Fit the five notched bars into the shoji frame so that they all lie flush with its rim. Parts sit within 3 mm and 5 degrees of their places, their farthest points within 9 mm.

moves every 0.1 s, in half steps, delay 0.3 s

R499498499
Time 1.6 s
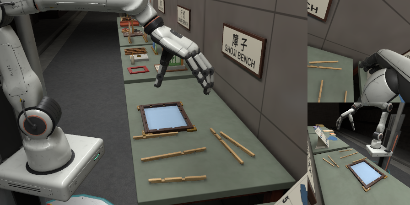C525 R519584456500600500596500471136t521485675i530648677m506649678r482650673l460647646e384521453

hold
Ri501500500m501500500r500485502l500497502
Ri503500500m502500500r501441491l502469509
Rm503500500r502417458l509424494
Ri502501500r503433425l510416454
Rr502472437l506449436
Rr501496469l501488453
Rr501500493l500502480
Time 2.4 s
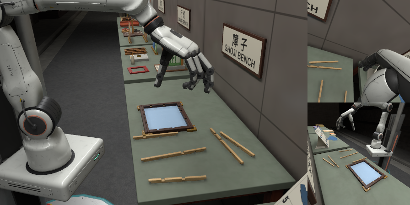C525 R519584456500600500596500471136t521485675i533649677m509649678r484561627l468567635e384521453

Ri501499500r500500497l501502492
R499504499500502500500t500506502i501494501m500494500r500500498
R499508496500506500500t500511501i500490500m500488500
R496518490500512500500t500511501i500494499m500488500
R495530486500518500500t500511500i500496498m500488500
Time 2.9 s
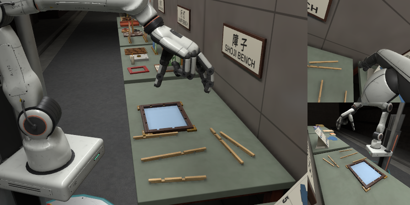C525 R519584456500600500596500470136t521486676i534641679m509648678r486557594l470556585e384521453

R494542481500524500500t500511500i500493499m500488500
R494550479500528500500t500511500i500489500m500488500
R494552476500532500500t500511500i500489500m500488500
R494554476500532500500t500511500i500488500m500488500
R492554477500532500500t500510500i500489500m500488500
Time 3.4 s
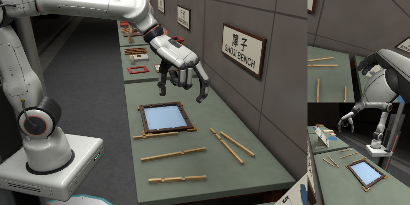C525 R518594452500600501588500453100t522505677i533628678m509626678r486557594l470556585e385521453

R492552477500532500500t500509500i500489500m500488500
R492552477499532499500t500509500i500488500m500488500
R492554477499532499500t500509500i500488500m500488500
R492554477500532500500t500510500i500488500m500488500
R494554476499530501500t500510500i500487500m500488500
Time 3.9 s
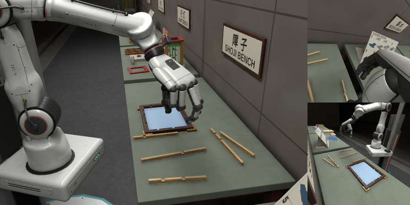C525 R516608446501600501570500429065t522521677i533609678m509606678r486557594l470556585e390520453

R494554476499530501500t500510500i500488500m500495500
R492552477500532500500t500511500i500494500m500495500
R492552477500532500500t500500499m500498500
R491554476500532500500t500508498i500495498m500493498r500501498l500500498
R492554477500532500500t500503500i500499500m500499500r500501500l500499500
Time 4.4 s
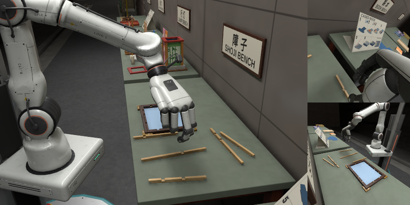C525 R515623440501600502546501411033t522537677i533590678m509592678r486557594l470556585e400519455

R492554477500532500500r500500501l500500501
R492554477499530499500t500502501
R492552477499528499500t500506499i500497499m500497499r500500499l501501499
R494548481500524500500t500502500i500500499m500501500r500500499l501500500
R496544487500516500500i500501500m500501500r500499500
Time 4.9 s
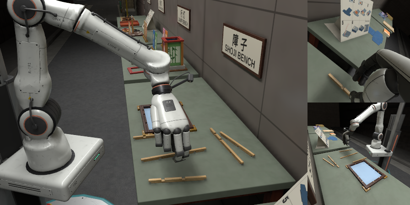C525 R513638434502600502518501402026t522542677i533590678m509589678r486557594l469555585e413520456

R496534493500510500500r500500501
R497520497
R499508499
hold
hold
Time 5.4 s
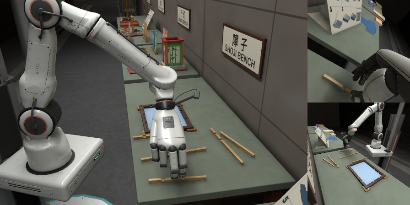C525 R512648431502600501504501400024t522544677i533590678m509589678r486557594l470555585e422522457

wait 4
R497498500
hold
R499498499
hold
R499500499
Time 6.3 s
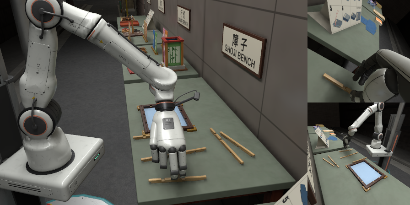C525 R512649431502600501504501400024t522544677i533590678m509589678r486557594l470555585e422522457

R497506500
R499510501
R499516501500502500500
R499520501
R499520501
R497520500
R499520499
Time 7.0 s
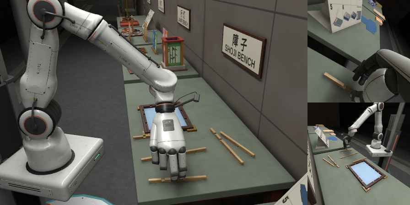C525 R512651431502600501503501400024t522544677i533590678m509589678r486557594l470555585e425523457

R499522499
R499520499
R499516499
R497512500
R497512500
